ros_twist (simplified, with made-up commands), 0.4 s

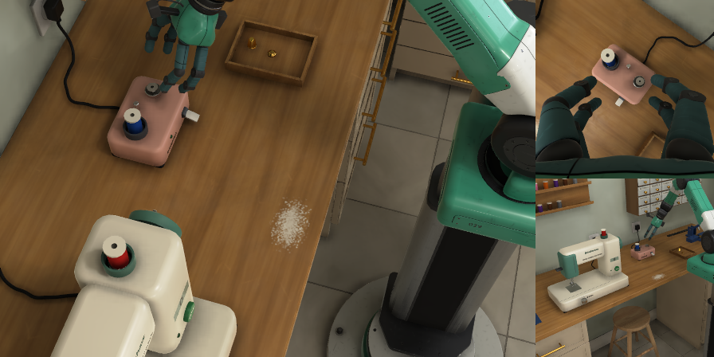R -2 -611 170, 29 -40 -87, -80 -60 1, 75, tips 18 -47 147, 18 45 147, -18 45 147, -18 -45 147. Camera 799 -199 1268, -49 -14 -86, -28 96 1

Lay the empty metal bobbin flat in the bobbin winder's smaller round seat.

twist: {linear: {x: 0.013, y: 0.110, z: -0.006}, angular: {x: 0.00, y: 0.00, z: 0.00}}
gripper: {position: 0.126}
thumb: {thumb_x: 0.000, thumb_y: -0.033, thumb_z: -0.001}
index: {index_x: 0.000, index_y: 0.035, index_z: 0.000}
middle: {middle_x: 0.000, middle_y: 0.035, middle_z: 0.000}
ring: {ring_x: 0.000, ring_y: -0.035, ring_z: 0.000}
